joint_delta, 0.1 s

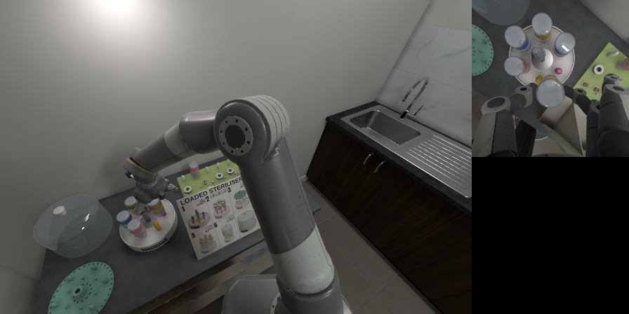R joints -25 35 33 102 -39 42 92, 448 481 229, 14 22 -97, 86 -51 1, 44, tips 0 -35 176, 30 106 172, 0 32 177, -30 95 176. Torso joints 854. Base. Camera 22 155 906, 71 -1 -70, -2 -100 0

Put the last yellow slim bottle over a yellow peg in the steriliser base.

R501509526508484491487485t500510498i500502499m500486496r500500500 B500500500
